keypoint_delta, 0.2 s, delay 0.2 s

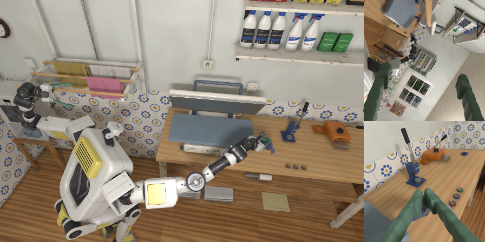R 569 1093 970, 81 34 49, 52 -1 -85, 2. L -642 826 1075, 99 15 2, 14 -93 35, 124. Camera 2213, 1 69 72, 100 -1 0

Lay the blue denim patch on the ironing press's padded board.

R485501511498498503494498511 L500499500
